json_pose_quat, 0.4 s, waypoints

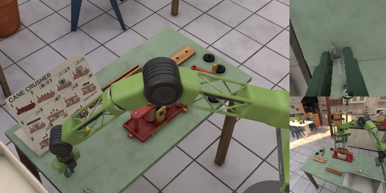R 1028 248 33, 1 0 -100, -50 -87 0, 19. Base. Camera 585 1069 1499, 10 -66 -74, -99 -16 1
{"arm": {"position": [1.028, 0.248, 0.033], "rotation": [0.000, -0.967, 0.256, -0.003], "gripper": 0.019}, "base": [0.000, 0.000, 0.000]}

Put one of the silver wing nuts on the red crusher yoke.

{"arm": {"position": [0.945, 0.145, 0.090], "rotation": [-0.001, -0.962, 0.273, 0.000], "gripper": 0.009}}
